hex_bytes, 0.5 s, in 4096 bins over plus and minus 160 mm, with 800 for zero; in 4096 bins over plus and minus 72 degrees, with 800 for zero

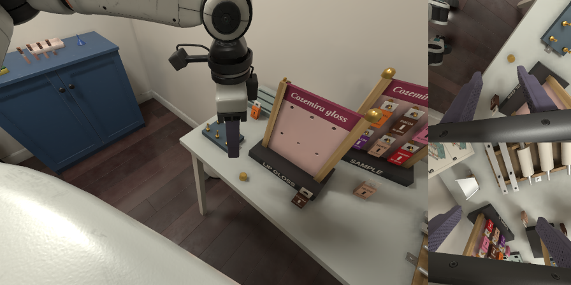R 629 228 85, -4 94 34, -95 7 -29, 128. L 44 329 292, 10 99 0, 4 -1 100, 60. Base. Head 28 49. Camera 558, 0 75 66, 100 0 0

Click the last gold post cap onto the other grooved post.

8008008008008008000006D7958E3C7D07546A687F800800800800800
